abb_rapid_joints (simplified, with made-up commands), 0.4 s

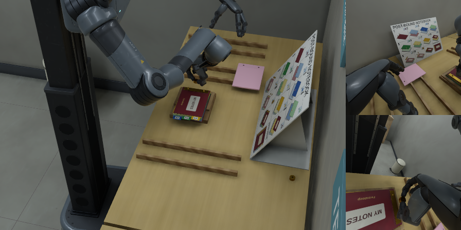R joints 37 27 -67 100 77 -71 -66, 354 59 80, 1 0 -100, -67 74 -1, 6, tips 18 30 107, 25 58 109, 6 45 64, -14 43 57. L joints -16 67 -8 118 85 -43 6, 436 299 158, -17 -45 -88, -96 27 5, 96, tips 17 12 122, 29 -105 124, 6 -107 125, -18 -107 121. Torso joints 850. Base. Camera 552 -1443 1288, -14 73 -67, 98 17 -2
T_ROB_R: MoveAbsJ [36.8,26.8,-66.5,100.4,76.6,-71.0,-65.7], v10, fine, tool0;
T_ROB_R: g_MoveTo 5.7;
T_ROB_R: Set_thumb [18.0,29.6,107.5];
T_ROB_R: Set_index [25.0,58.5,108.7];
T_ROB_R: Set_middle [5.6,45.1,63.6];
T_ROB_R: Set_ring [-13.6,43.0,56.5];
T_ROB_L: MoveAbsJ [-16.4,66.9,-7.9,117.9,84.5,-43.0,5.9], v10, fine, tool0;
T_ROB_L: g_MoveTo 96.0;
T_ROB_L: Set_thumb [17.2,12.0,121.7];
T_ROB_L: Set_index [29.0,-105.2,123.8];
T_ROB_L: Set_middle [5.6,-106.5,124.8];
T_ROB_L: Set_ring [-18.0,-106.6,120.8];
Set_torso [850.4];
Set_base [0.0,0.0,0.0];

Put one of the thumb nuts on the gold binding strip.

T_ROB_R: MoveAbsJ [35.8,26.7,-67.6,101.4,75.1,-70.1,-64.7], v40, fine, tool0;
T_ROB_R: g_MoveTo 0.0;
T_ROB_R: Set_thumb [19.6,35.1,105.5];
T_ROB_R: Set_index [25.0,52.5,105.1];
T_ROB_R: Set_middle [5.6,45.2,63.6];
T_ROB_R: Set_ring [-13.4,42.6,56.5];
T_ROB_L: MoveAbsJ [-16.4,66.9,-7.9,117.9,84.5,-43.0,6.0], v10, fine, tool0;
T_ROB_L: Set_thumb [17.0,12.7,122.0];
T_ROB_L: Set_index [28.5,-104.9,123.9];
T_ROB_L: Set_middle [5.6,-107.3,124.3];
T_ROB_L: Set_ring [-18.0,-105.7,121.3];
Set_base [0.1,0.0,0.0];
